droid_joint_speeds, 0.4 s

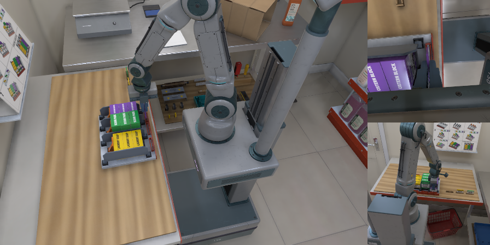R joints 21 10 -8 141 3 29 58, 331 -147 80, 0 0 -100, -100 -1 0, 3. Torso joints 532. Base. Camera 379 640 918, -18 -62 -77, -97 23 4

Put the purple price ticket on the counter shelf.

[0.02, 0.13, 0.02, 0.03, 0.05, -0.16, -0.05, 1.00, 0.000, 0.000, 0.000, 0.000]
